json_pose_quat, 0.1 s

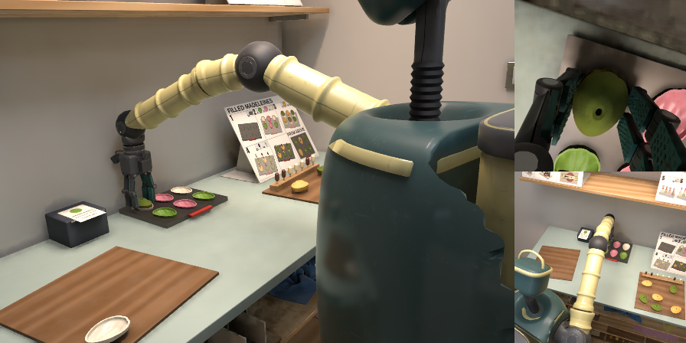R 950 76 45, 0 0 -100, 24 -97 0, 51. Base. Camera -312 592 514, 76 -58 -29, -62 -78 -5
{"arm": {"position": [0.950, 0.076, 0.045], "rotation": [0.000, -0.993, -0.121, -0.001], "gripper": 0.051}, "base": [0.000, 0.000, 0.000]}

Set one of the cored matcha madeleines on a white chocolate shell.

{"arm": {"position": [0.950, 0.076, 0.044], "gripper": 0.066}}
